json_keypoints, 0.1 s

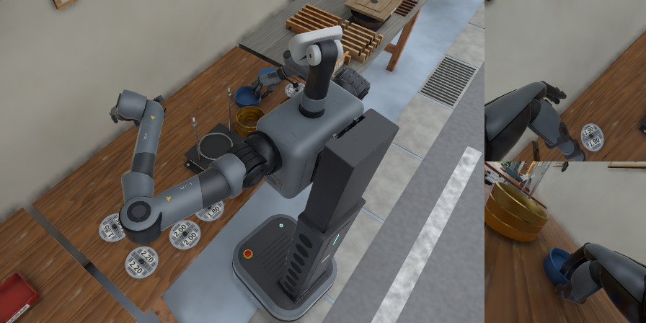R 575 -334 26, 19 31 -93, 47 81 36, 18, tips 17 29 124, 25 64 125, 6 65 124, -14 64 121. L 517 328 350, 0 -1 -100, -100 0 0, 96, tips 17 13 122, 29 -106 123, 6 -107 125, -18 -107 121. Base. Camera -328 583 1274, 43 -38 -82, -66 -75 0
{"right": {"points": [552.8, -371.3, 137.5, 566.2, -349.7, 18.7, 584.2, -318.7, 32.5], "thumb": [17.1, 29.4, 123.8], "index": [25.0, 64.0, 125.1], "middle": [5.6, 64.5, 124.3], "ring": [-14.1, 64.4, 121.2]}, "left": {"points": [517.1, 328.7, 470.5, 458.9, 328.0, 350.5, 574.9, 327.9, 350.4], "thumb": [16.9, 12.7, 121.9], "index": [29.1, -106.1, 123.5], "middle": [5.6, -107.0, 124.6], "ring": [-18.0, -107.0, 121.0]}, "base": [0.0, 0.0, 0.000]}

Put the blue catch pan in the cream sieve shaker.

{"right": {"points": [553.5, -370.6, 135.3, 569.4, -344.6, 18.5, 582.4, -322.3, 28.5], "thumb": [17.1, 34.7, 123.7], "index": [24.0, 57.0, 125.1], "middle": [5.6, 60.5, 125.3], "ring": [-13.1, 58.4, 121.2]}, "left": {"points": [517.3, 328.7, 470.3, 459.1, 328.0, 350.4, 575.1, 327.8, 350.3], "thumb": [16.8, 12.6, 122.0], "index": [29.1, -106.0, 123.5], "middle": [5.6, -106.9, 124.6]}, "base": [0.1, 0.0, 0.000]}
